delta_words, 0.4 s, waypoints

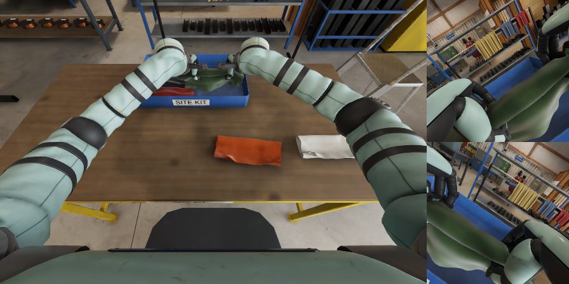R 48 402 539, -28 95 16, 1 -16 99, 0, tips 14 32 90, 15 48 91, 5 38 53. L -56 401 538, 26 95 18, 2 18 -98, 3, tips 12 -27 92, 15 -48 91, 6 -38 50. Base. Head 0 55. Camera 559, 0 86 52, 100 0 0

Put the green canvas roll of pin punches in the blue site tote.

R left 1 tipaway 1t503514492i503487492m500499501 L up 2 near 1 tipaway 0 close 3t505481488i503512492m500501502 B506485500
